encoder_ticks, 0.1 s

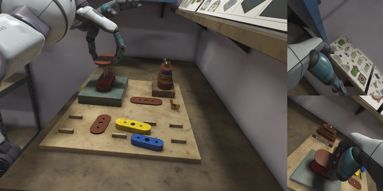R joints 60 13 -75 121 12 -108 80, 495 158 163, 3 2 -100, 100 1 3, 52, tips 22 21 153, 30 94 155, 6 94 154. L joints -18 39 16 125 64 11 54, 534 388 321, 73 -68 8, -62 -71 -34, 119, tips 21 13 152, 30 -130 154, 6 -130 154. Torso joints 541. Camera 651 -528 350, -1 90 -43, 100 5 7
2729,2200,1193,3426,2184,814,2958,52,22,21,153,30,94,155,6,94,154,1843,2496,2233,3475,2773,2169,2662,119,21,13,152,30,-130,154,6,-130,154,541

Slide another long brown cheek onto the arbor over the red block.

2719,2204,1185,3418,2173,830,2959,38,24,43,149,30,80,152,6,86,152,1843,2496,2233,3476,2773,2169,2662,119,21,13,152,30,-130,154,6,-130,154,541
